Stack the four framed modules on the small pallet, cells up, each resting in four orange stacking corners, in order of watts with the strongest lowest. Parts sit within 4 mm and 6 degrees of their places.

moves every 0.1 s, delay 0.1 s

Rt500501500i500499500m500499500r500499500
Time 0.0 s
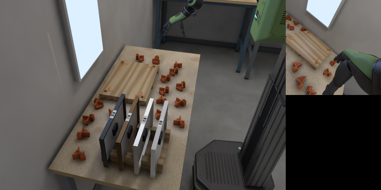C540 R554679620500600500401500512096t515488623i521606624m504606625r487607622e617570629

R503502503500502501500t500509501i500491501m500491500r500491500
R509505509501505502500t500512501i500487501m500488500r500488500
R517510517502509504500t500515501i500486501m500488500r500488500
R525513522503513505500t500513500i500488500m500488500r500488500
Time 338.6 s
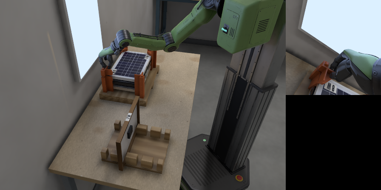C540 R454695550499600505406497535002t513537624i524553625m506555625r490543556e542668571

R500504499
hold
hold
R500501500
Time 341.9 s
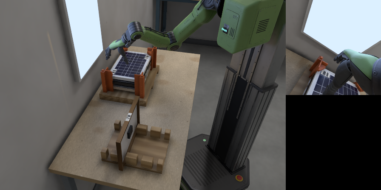C540 R469682549498600507408496538096t515488623i521606624m504606626r487606622e545669577

B500500539
R500500498 B500500549
B499500558
B499500566
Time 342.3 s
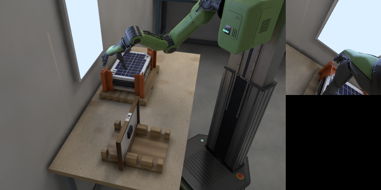C540 R466682532497600507404496528096t515488623i521606624m504606626r487607622e540669567

B500500571
B500500574
R500500499 B500500576
R500500499500499500500 B500500576
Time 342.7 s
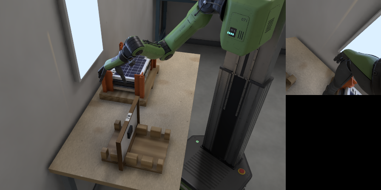C540 R468682498496600506400496507096t515488623i521606624m504606626r487607622e532669548

B500500573
R501499500500500500500 B499500567
B499500559
B500500551
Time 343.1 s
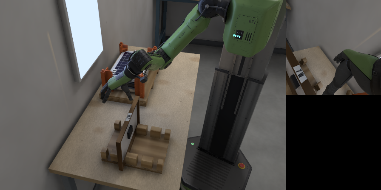C540 R477682464495600505401496484096t515488623i521606624m504606626r487607622e528669527

B500500542
B500500530
R500500501 B500500517
R499500502500501500500
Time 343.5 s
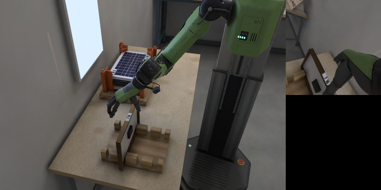C540 R486682445494600505404496471096t515488623i521606624m504606626r487607622e528669515

hold
R500500500
hold
hold
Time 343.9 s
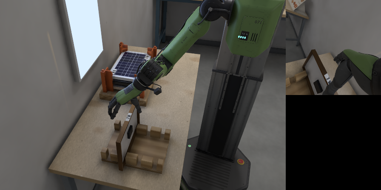C540 R486682444494600504404496471096t515488623i521606624m504606626r487607622e528669514

R499499501499497503500t500510501i500495501m500495499r500494500
R497499503499493506500t500516501i500488501m500489499r500488500
R495498505499489510500t500515501i500487501m500488500r500489500
R495497506498485514500t500512500i500488500m500487501r500489500
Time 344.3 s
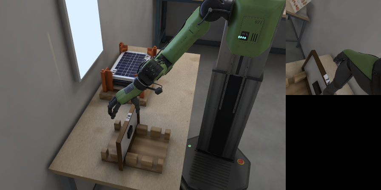C540 R485682445489599503406491466088t515497624i521599625m504600625r487601622e527669517

R496494506497480517500t500513500i500489500m500487501r500488500
R498492506497478518500t500513500i500489500m500488500r500488500
R501492505498476517500t500512500i500489500m500488500r500488500
R504493503498474516500t500508500i500489500m500489500r500488500
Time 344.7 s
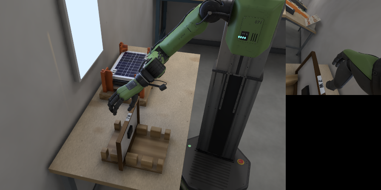C540 R482679447466594494424469443055t515513624i521584626m504584626r487585622e524664535

R507496502499472513500t500502500i500498500m500499500r500493500
R508499501501471510500i500497500m500497500r500498500
R507503501503471507500t500502499i500497499m500497499r500498500
R505506501505470504500t501510498i500491499m500494499
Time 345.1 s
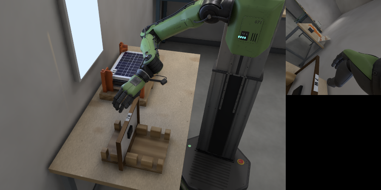C540 R484677447453585476462456419042t515519624i521576626m504577626r487575622e514645554

R501508501508471501500t500502500i500498500m500499500
R496507502510472499500t501508499i500496499m500498499
R491504502512473499500t500496501i500503500m500501500
R489500503514473499500
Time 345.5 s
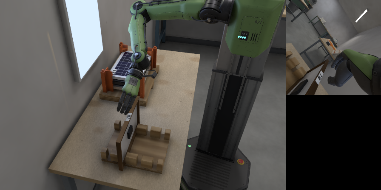C540 R485680448463587467503465406031t515525624i521570625m504572625r487573622e501615553

R488495502515473499500i500503501m500501501
R489490501516473499500
R493485500516473499500
R497482499516474499500
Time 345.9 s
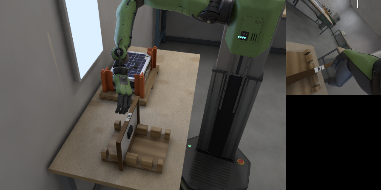C540 R481679449475593473537483409035t515522624i521573625m504573625r487573622e496589535

R501480499515473499500
R504478500514473498500
R508478501513473496500
R512479501512474496500
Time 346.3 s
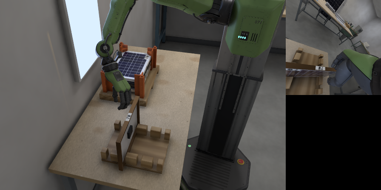C540 R481670449486598488574503433036t515522624i521573625m504573625r487573622e498576514

R513481502510477495500
R512484503509481495500
R510489503506486496500
R507493503504490497500
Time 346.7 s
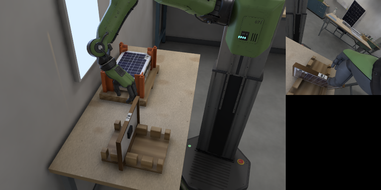C540 R486662451495600501593505464036t515522624i521573625m504573625r487573622e502571500

R504496502502495498500
hold
hold
R500500501500500500500
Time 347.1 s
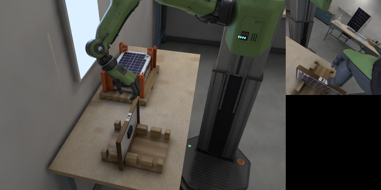C540 R488660451498600504596503473036t515522624i521573625m504573625r487573622e503571496

hold
R500501500
R500505500e500505499
R501512500e500512499
R500519500e500518499
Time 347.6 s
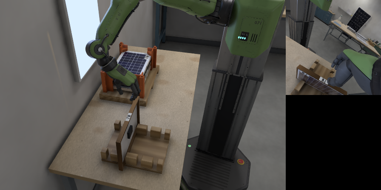C540 R488661452498600504596503473036t515522624i521573625m504573625r487573622e503572496

R500525499e500522499
R500525499e500523499
R500524499e500523499
R500522499e500522499
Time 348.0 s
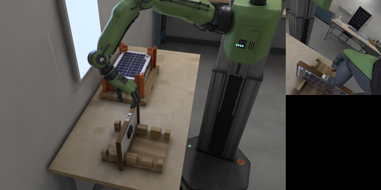C540 R488672452497600504596504473036t515522624i521573625m504573625r487573622e503581496

R500521500e500522499
R500518500e500521500
R500513499e501517501
hold
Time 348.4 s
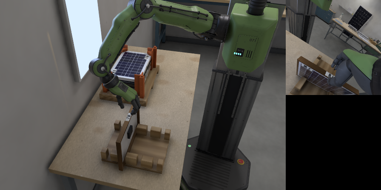C540 R488681452498600504596503473036t515522624i521573625m504573625r487573622e503591496

hold
hold
R501501501
hold
